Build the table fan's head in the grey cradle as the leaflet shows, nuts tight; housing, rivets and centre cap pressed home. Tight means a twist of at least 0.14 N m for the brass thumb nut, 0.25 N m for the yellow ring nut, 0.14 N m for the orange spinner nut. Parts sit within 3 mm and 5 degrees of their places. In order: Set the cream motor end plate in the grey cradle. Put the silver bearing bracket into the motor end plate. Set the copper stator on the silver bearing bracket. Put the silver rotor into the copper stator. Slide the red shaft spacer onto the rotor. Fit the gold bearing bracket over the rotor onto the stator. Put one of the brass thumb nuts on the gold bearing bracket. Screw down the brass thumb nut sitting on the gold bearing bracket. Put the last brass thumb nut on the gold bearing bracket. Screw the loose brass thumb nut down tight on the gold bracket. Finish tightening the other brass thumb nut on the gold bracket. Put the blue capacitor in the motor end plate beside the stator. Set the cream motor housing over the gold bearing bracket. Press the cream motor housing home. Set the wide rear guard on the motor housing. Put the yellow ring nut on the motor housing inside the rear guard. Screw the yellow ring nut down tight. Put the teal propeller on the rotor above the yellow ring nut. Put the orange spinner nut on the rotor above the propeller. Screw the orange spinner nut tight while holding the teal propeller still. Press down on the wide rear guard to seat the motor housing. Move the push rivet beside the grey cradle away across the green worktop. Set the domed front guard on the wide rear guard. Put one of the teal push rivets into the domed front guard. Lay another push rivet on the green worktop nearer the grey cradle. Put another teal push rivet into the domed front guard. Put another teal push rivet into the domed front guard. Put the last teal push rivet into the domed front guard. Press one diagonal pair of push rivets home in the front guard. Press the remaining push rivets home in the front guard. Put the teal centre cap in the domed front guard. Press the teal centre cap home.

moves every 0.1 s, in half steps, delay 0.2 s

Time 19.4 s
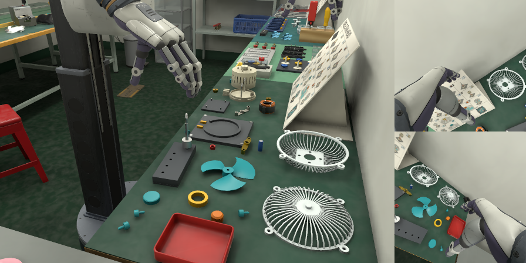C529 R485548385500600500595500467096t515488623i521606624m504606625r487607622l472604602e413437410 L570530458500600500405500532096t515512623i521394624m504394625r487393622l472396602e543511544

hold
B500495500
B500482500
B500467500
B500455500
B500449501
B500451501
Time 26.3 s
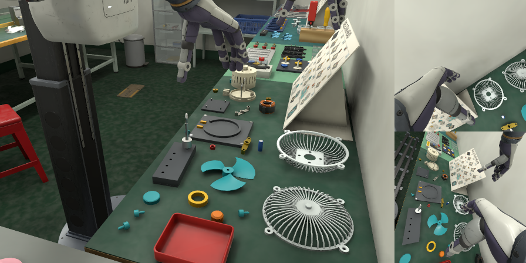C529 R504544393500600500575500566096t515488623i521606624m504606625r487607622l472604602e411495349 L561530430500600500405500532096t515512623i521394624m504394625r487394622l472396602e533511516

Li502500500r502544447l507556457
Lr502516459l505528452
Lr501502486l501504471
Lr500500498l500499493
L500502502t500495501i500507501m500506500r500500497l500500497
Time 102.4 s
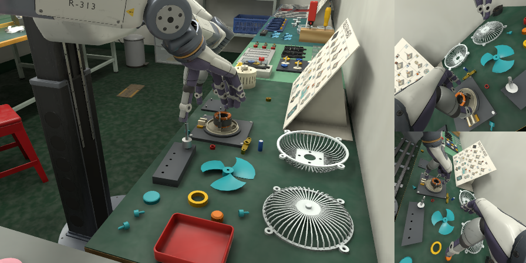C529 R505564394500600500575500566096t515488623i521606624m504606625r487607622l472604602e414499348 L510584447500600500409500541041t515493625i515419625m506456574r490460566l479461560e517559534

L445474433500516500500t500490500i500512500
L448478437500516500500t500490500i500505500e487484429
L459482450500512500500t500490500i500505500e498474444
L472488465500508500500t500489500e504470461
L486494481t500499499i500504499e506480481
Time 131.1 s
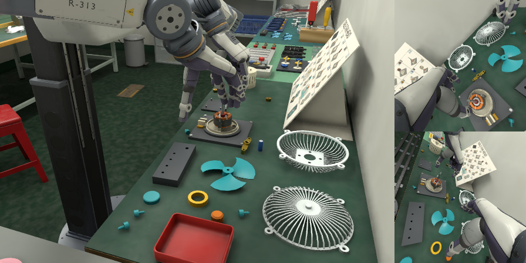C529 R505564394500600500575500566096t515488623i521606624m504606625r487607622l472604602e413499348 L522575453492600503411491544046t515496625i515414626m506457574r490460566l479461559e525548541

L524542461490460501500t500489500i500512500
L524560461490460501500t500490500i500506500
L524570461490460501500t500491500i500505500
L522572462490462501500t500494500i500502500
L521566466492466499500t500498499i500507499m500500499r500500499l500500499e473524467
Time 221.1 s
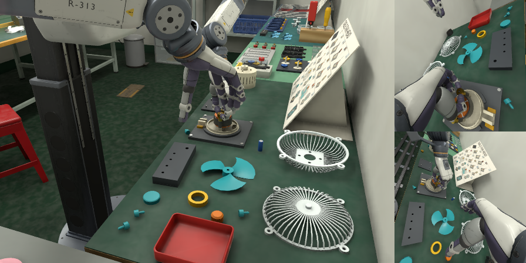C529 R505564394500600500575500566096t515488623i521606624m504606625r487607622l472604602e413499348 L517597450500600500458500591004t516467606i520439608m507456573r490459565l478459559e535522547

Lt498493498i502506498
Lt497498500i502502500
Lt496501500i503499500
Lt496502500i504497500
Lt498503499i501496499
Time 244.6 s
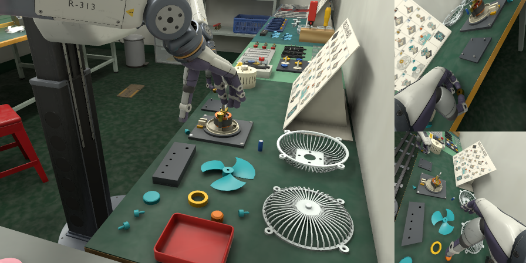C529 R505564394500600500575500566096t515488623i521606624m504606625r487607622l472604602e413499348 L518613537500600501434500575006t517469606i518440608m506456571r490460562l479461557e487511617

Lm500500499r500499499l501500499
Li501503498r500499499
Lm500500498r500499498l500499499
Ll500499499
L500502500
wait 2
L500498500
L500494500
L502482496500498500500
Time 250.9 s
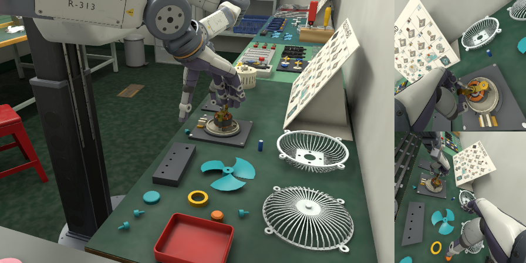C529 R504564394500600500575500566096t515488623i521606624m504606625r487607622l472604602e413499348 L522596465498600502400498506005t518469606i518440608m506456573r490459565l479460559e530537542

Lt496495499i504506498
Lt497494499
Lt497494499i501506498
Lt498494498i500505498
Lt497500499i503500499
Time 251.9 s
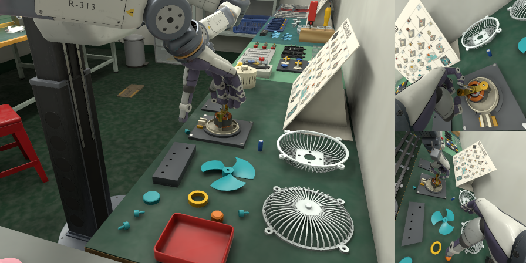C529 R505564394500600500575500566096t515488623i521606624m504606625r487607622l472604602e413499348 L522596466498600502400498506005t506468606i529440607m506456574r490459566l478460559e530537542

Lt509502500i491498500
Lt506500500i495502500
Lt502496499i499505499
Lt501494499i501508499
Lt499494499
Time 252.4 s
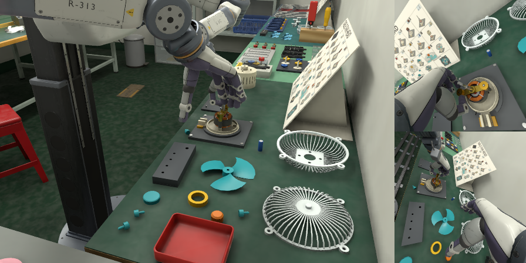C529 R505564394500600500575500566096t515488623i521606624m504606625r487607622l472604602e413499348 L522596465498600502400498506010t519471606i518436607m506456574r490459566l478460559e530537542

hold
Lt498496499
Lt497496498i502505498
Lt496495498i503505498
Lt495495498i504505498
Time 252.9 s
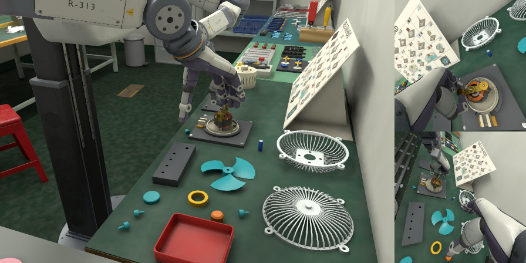C529 R504564394500600500575500566096t515488623i521606624m504606625r487607622l472604602e413499348 L522596465498600502400498506005t518468606i519440608m506456574r490459566l478460559e530537542

Lt496494498i504506498r500500501
Lt497494498
Lt498494498i501506498
Lt497499500i502501500
Lt496502500i503498500
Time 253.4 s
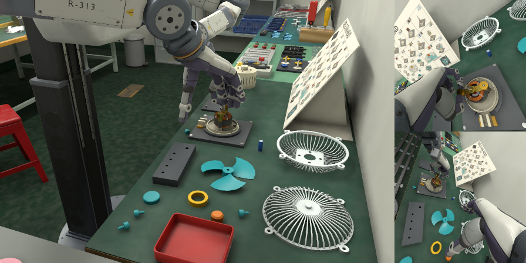C529 R504564394500600500575500566096t515488623i521606624m504606625r487607622l472604602e413499348 L522596465498600502400498506002t511467606i526442607m506456574r490459566l478460559e530537542

Lt496503500i503496500
Lt499503500i500495500
Lt505503500i496495500
Lt510503500i491496500
Lt511502500i490497500
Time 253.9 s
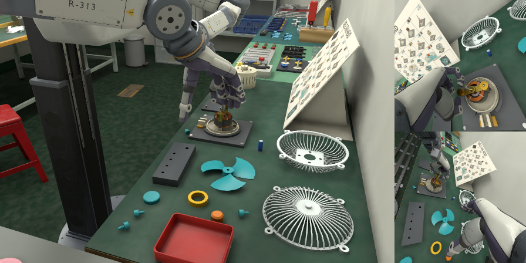C529 R505564394500600500575500566096t515488623i521606624m504606625r487607622l472604602e413499348 L522596466498600502400498506007t507469606i528439608m506456574r490459566l478460559e530537542

Lt507500500i493500500
Lt504497499i498504499
Lt501495499i500507499
Lt500494499i501508499
Lt499495499
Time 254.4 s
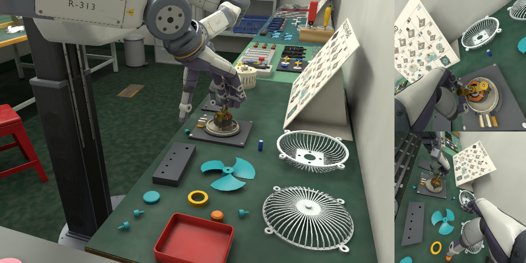C529 R505564394500600500575500566096t515488623i521606624m504606625r487607622l472604602e413499348 L522596465498600502400498506008t519470606i518437607m506456574r490459566l478460559e530537542

Lt498496499
Lt497496498i502504498
Lt496496498i503505498
Lt496495498i504505498
Lt496495499i504505498
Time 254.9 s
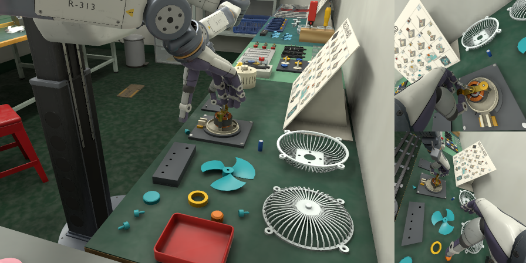C529 R505564394500600500575500566096t515488623i521606624m504606625r487607622l472604602e413499348 L522596465498600502400498506005t517468606i519440608m506456574r490459566l478460559e530537542

Lt496495499i503506498
Lt497494499i502506498
hold
Lt497501500i503499500
Lt496503499i503496500
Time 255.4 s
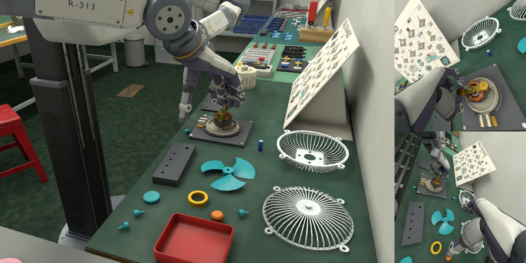C529 R504564394500600500575500566096t515488623i521606624m504606625r487607622l472604602e413499348 L522596465498600502400498506002t510466607i526443608m506456574r490459566l478460559e530537542

Lt498503500i502495500
Lt503503500i498495500
Lt508503500i493495500
Lt511503500i490496500
Li492499500
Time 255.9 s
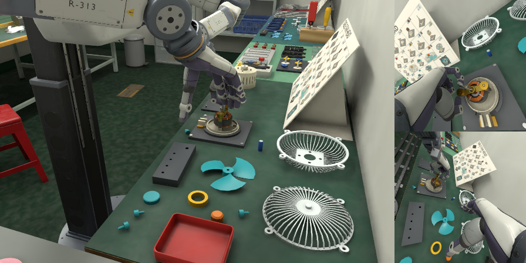C529 R505564394500600500575500566096t515488623i521606624m504606625r487607622l472604602e413499348 L522596465498600502400498506007t509469606i527438608m506456574r490459566l478460559e530537542

Lt505499499i496503499
Lt502496499i499506499
Lt501494499i501508499
Lt499495499
hold
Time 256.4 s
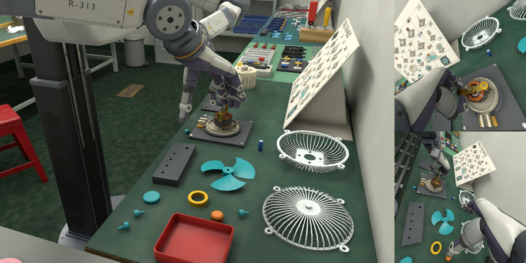C529 R505564394500600500575500566096t515488623i521606624m504606625r487607622l472604602e413499348 L522596465498600502400498506007t519469605i518439607m506456574r490459566l478460559e530537542

Lt497496499i501504498
Lt497496499i502504498
Lt496495499i503504498
Lt496495498i504505498
Lt496495498
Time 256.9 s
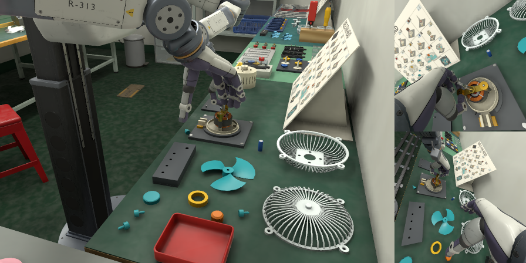C529 R505564394500600500575500566096t515488623i521606624m504606625r487607622l472604602e413499348 L522596465498600502400498506004t516468606i520440608m506456574r490459566l478460559e530537542

Lt496494498i502506498
Li501506498
Lt497500500i503501500
Lt496502500i503497500
Lt497503500i503496500
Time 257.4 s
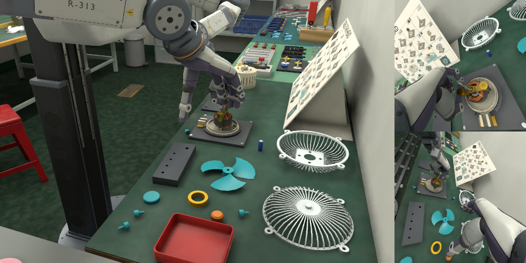C529 R504564394500600500575500566096t515488623i521606624m504606625r487607622l472604602e413499348 L522596465498600502400498506001t510466606i526443608m506456574r490459566l478460559e530537542

Lt501503500i500495500
Lt506503500i495495500
Lt510503500i490496500
Lt510502500i490497500
Lt507500499i494501499
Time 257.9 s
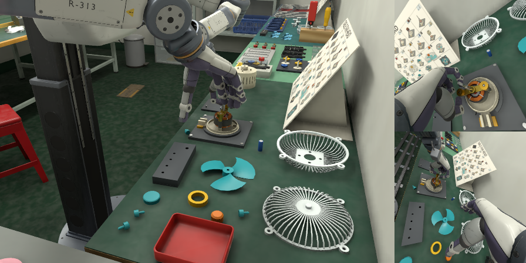C529 R505564394500600500575500566096t515488623i521606624m504606625r487607622l472604602e413499348 L522596465498600502400498506009t511470606i526437608m506456574r490459566l478460559e530537542

Lt503497499i498505499
Lt501494499i501508499
Lt499494499i501507499
hold
Lt498496499i501504498
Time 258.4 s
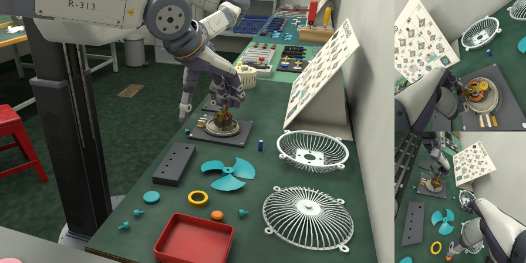C529 R505564394500600500575500566096t515488623i521606624m504606625r487607622l472604602e413499348 L522596465498600502400498506005t519469605i518440607m506456574r490459566l478460559e530537542

Lt497496499i502504498
Lt496496499i503505498
Lt496495498i504505498
Lt496495498i504506498
Lt496495498
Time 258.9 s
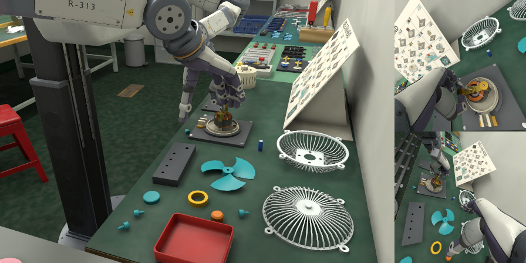C529 R504564394500600500575500566096t515488623i521606624m504606625r487607622l472604602e413499348 L522596465498600502400498506004t516467606i521440608m506456574r490459566l478460559e530537542

Lt497494498i501506498
Lt497499500i502501500
Lt496501500i503499500
Lt496503500i504496500
Lt498503500i501496500
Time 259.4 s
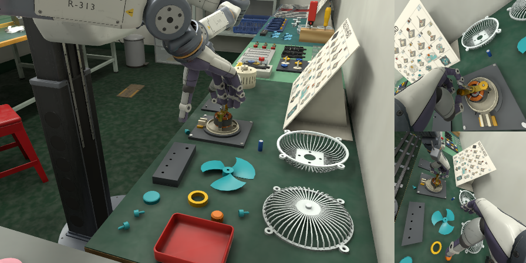C529 R504564394500600500575500566096t515488623i521606624m504606625r487607622l472604602e413499348 L522596465498600502400498506001t510466606i527443608m506456574r490459566l478460559e530537542

Lt504503500i497495500
Lt509503500i491496500
Lt511503500i490497500
Lt508501500i492499500
Lt504498499i497503499
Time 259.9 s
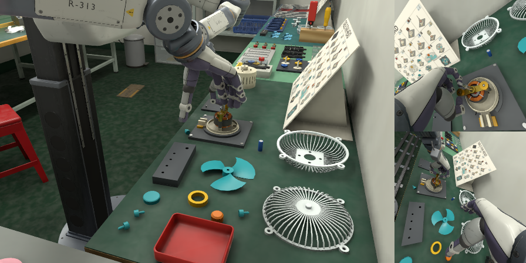C529 R505564394500600500575500566096t515488623i521606624m504606625r487607622l472604602e413499348 L522596465498600502400498506010t513471606i523436608m506456574r490459566l478460559e530537542

Lt502495499i500506499
Lt500493499i501508499
Lt499495499i501506499
Lt498496499
Lt498496499i502504498
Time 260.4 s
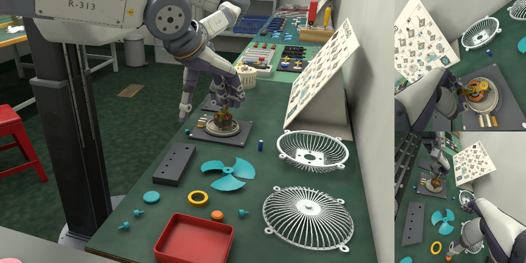C529 R505564394500600500575500566096t515488623i521606624m504606625r487607622l472604602e413499348 L522596465498600502400498506005t519468606i518440607m506456574r490459566l478460559e530537542

Lt497496499i503504498
Lt496496499i503505498
Lt495495498i503505498
Lt496495498i503506498
Lt497494498
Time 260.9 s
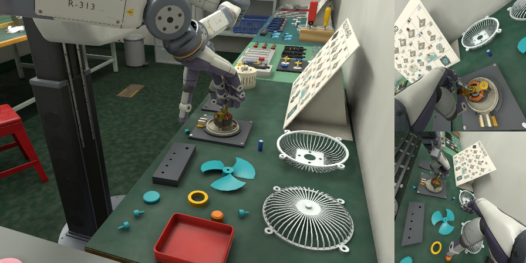C529 R504564394500600500575500566096t515488623i521606624m504606625r487607622l472604602e413499348 L522596465498600502400498506004t515467606i522441608m506456574r490459566l478460559e530537542

hold
Lt496500500i502500500
Lt496502500i504497500
Lt497503500i503496500
Lt501503500i499495500
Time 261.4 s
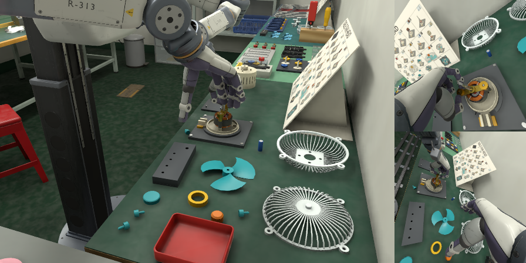C529 R504564394500600500575500566096t515488623i521606624m504606625r487607622l472604602e413499348 L522596465498600502400498506002t509466606i527443608m506456574r490459566l478460559e530537542

Lt507503500i493495500
Lt511503500i490496500
Lt510502500i491499500
Lt506499499i495502499
Lt502496499i499505499
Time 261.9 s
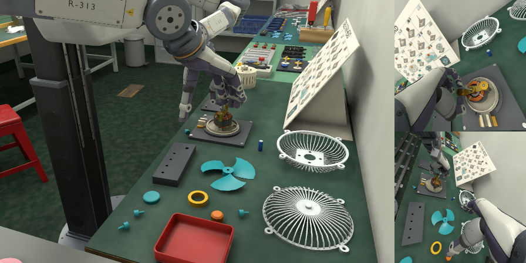C529 R505564394500600500575500566096t515488623i521606624m504606625r487607622l472604602e413499348 L522596465498600502400498506010t515471606i521435608m506456574r490459566l478460559e530537542

Lt501494499i501507499
Lt499495499i501507499
hold
Lt497496499i501504499
Lt497496499i503504498
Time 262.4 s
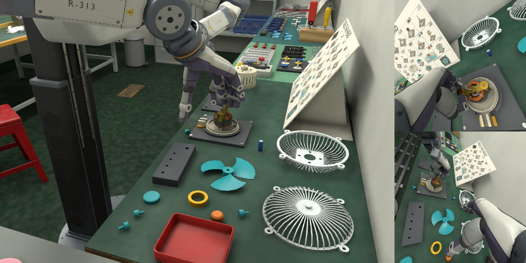C529 R504564394500600500575500566096t515488623i521606624m504606625r487607622l472604602e413499348 L522596465498600502400498506005t519468606i518440608m506456574r490459566l478460559e530537542

Lt496495499
Lt496495498i504505498
Lt496495498
Lt496494498i502506498
Li501506498
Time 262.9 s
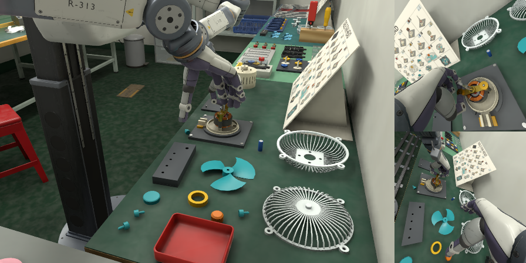C529 R504564394500600500575500566096t515488623i521606624m504606625r487607622l472604602e413499348 L522596465498600502400498506003t514467606i523441608m506456574r490459566l478460559e530537542

Lt497499500i503501500
Lt496502500i503498500
Lt496503500i503496500
Lt499503500i501496500
Lt505503500i496495500
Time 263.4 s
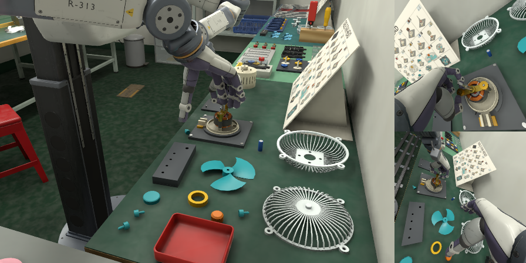C529 R504564394500600500575500566096t515488623i521606624m504606625r487607622l472604602e413499348 L522596466498600502400498506003t508467606i528442608m506456574r490459566l478460559e530537542

Lt510503500i491496500
Lt511502500i490497500
Li493500500
Lt504497499i498504499
Lt501495499i500507499
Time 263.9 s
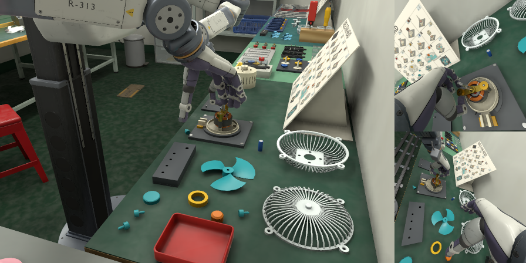C529 R505564394500600500575500566096t515488623i521606624m504606625r487607622l472604602e413499348 L522596465498600502400498506011t517472606i519435608m506456574r490459566l478460559e530537542

Lt500494499i501508499
Lt499495499i501505499
Lt498496499
L500502500t497496499i502504498
Lt496496499i503504498
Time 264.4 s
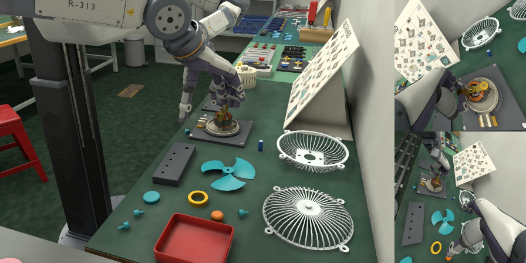C529 R505564394500600500575500566096t515488623i521606624m504606625r487607622l472604602e413499348 L522596465498600502400498506005t519468606i519440608m506456574r490459566l478460559e530537542

Lt496495498i504505498
Lt496495498
Lt496495498i502506498
Lt497494498i501506498
hold
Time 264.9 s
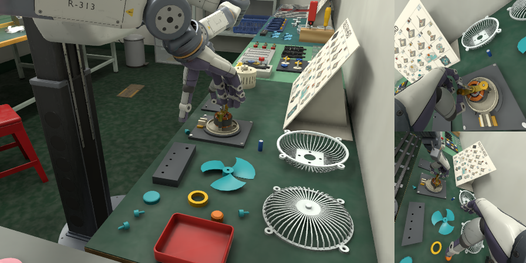C529 R504564394500600500575500566096t515488623i521606624m504606625r487607622l472604602e413499348 L522596465498600502400498506003t513467606i524441608m506456574r490459566l478460559e530537542

Lt497501500i503499500
Lt496503500i504497500
Lt497503500i502496500
Lt502503500i498495500
Lt508503500i493495500
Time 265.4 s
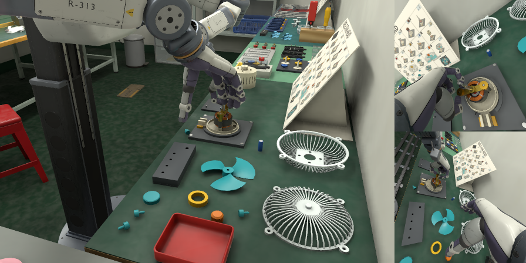C529 R505564394500600500575500566096t515488623i521606624m504606625r487607622l472604602e413499348 L522597465498600502400498506004t507468606i529441608m506456574r490459566l478460559e530538542

Lt511503500i490496500
Lt509501500i492499500
Lt505498499i495503499
Lt502496499i499506499
Lt501494499i501508499
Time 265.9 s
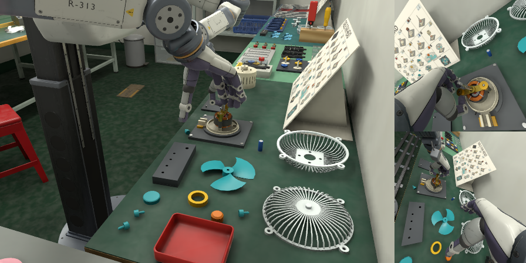C529 R505564394500600500575500566096t515488623i521606624m504606625r487607622l472604602e413499348 L522597465498600502400498506011t518472606i519436608m506456574r490459566l478460559e530538542

Lt499495500i501506499
hold
Lt498496499i502504498
Lt497496498
Lt496496498i504505498
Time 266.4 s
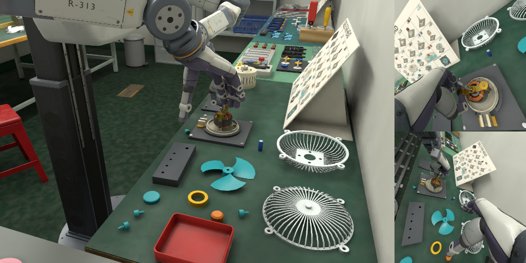C529 R505564394500600500575500566096t515488623i521606624m504606625r487607622l472604602e413499348 L522596465498600502400498506005t518468606i518440608m506456574r490459566l478460559e530538542

Lt495495498
Li503506498
Lt496494499i502506498
hold
Lt496500500i502501500
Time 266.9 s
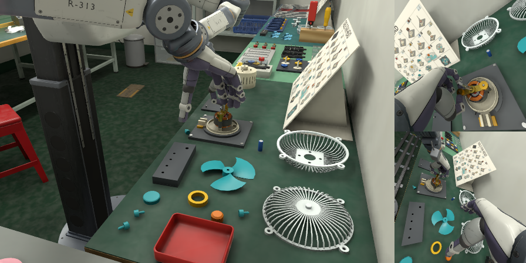C529 R504564394500600500575500566096t515488623i521606624m504606625r487607622l472604602e413499348 L522596465498600502400498506003t512467606i524441608m506456574r490459566l478460559e530538542

Lt496502500i503497500
Lt497503500i503496500
Lt501503500i500495500
Lt506503500i495495500
Lt511503500i491496500
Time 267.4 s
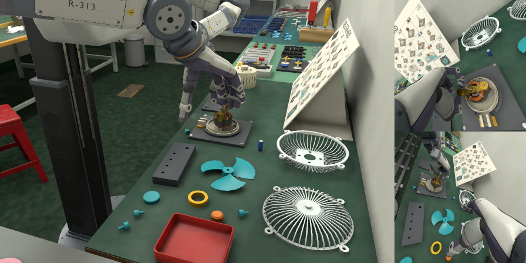C529 R505564394500600500575500566096t515488623i521606624m504606625r487607622l472604602e413499348 L522597465498600502400498506005t506468606i529440608m506456574r490459566l478460559e530538542

Lt511502500i491498500
Lt507500499i494501499
Lt503497499i498505499
Lt500494499i500507499
Lt499494499i501507499
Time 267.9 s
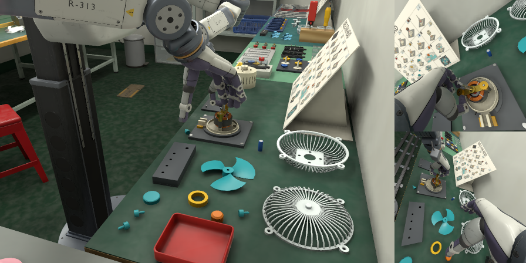C529 R505564394500600500575500566096t515488623i521606624m504606625r487607622l472604602e413499348 L522597465498600502400498506010t519471606i518436607m506456574r490459566l478460559e530538542

Lt498496499
hold
Lt497496498i502504498
Lt496496498i503505498
Lt495495498i504505498
